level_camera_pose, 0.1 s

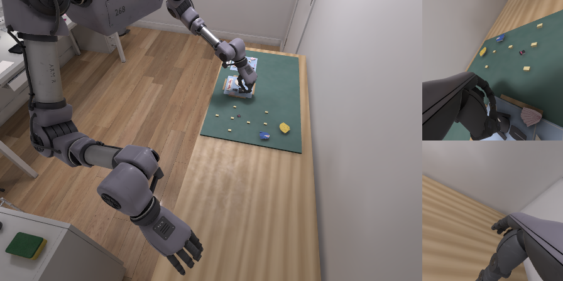R -64 614 161, 0 100 0, 84 0 -53, 96, tips 15 -12 123, 26 105 124, 5 106 125, -16 106 122, -40 102 103. L 200 796 957, 3 99 14, -69 -8 72, 2, tips 15 -32 109, 22 -55 110, 5 -44 65, -12 -41 58, -27 -39 52. Base. Camera 1654, 2 79 61, 100 -3 0
R484654290500600500584500447096t500500500i500500500m500500500r500500500l500500500 L550699489503599514431492572002t500500500i500500500m500500500r500500500l500500500 B500500500

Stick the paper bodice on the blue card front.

R484654290500600500584500446096 L551699497502600509452493587000t501495498i500505497l500500501
